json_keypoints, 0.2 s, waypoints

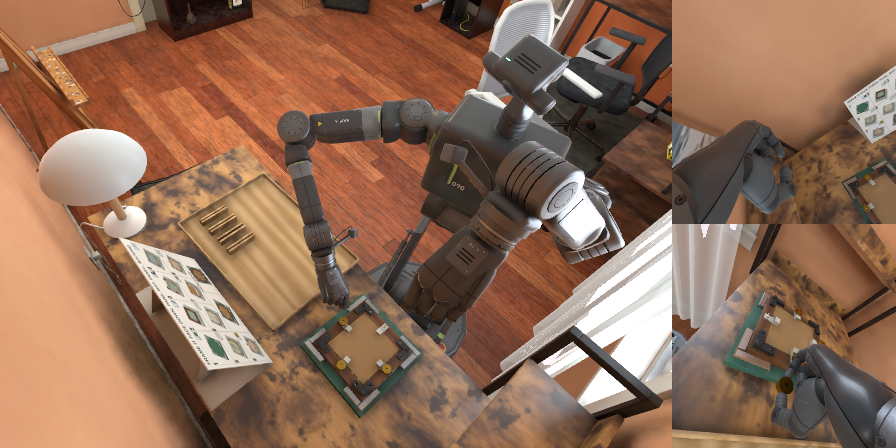R 408 -182 60, 0 0 -100, 46 89 0, 10, tips 17 29 107, 18 63 108, 7 45 62, -10 42 56, -22 42 51. L 581 34 621, 0 0 -100, -97 25 0, 6, tips 17 -32 106, 18 -62 108, 6 -43 74, -10 -41 66, -22 -39 59. Base. Camera 893 35 1145, -53 -27 -81, -56 82 8
{"right": {"points": [408.1, -182.6, 180.5, 401.5, -195.5, 60.4, 415.3, -168.7, 60.5], "thumb": [17.1, 29.0, 106.7], "index": [17.7, 63.3, 107.6], "middle": [6.7, 45.1, 62.5], "ring": [-10.4, 42.4, 56.2], "little": [-21.8, 41.7, 51.3]}, "left": {"points": [581.1, 34.0, 740.6, 568.6, 37.6, 620.6, 593.6, 31.2, 620.6], "thumb": [17.2, -32.0, 106.1], "index": [17.7, -62.1, 108.4], "middle": [6.5, -43.4, 74.3], "ring": [-9.7, -40.6, 66.3], "little": [-21.7, -38.6, 59.3]}, "base": [0.0, 0.0, 0.000]}

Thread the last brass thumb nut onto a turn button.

{"right": {"points": [405.7, -149.6, 181.2, 402.8, -158.5, 61.2, 408.7, -139.4, 61.3], "thumb": [17.3, 33.8, 104.2], "index": [18.8, 56.2, 104.6], "middle": [6.7, 44.3, 63.0], "ring": [-10.6, 42.6, 55.9], "little": [-21.1, 40.8, 52.0]}, "left": {"points": [580.9, 33.8, 740.8, 568.6, 37.4, 620.8, 593.4, 31.0, 620.8], "thumb": [16.8, -32.0, 106.6], "index": [17.4, -61.8, 108.3], "middle": [6.5, -43.4, 74.5], "ring": [-9.7, -40.6, 66.2], "little": [-21.5, -38.6, 59.3]}}
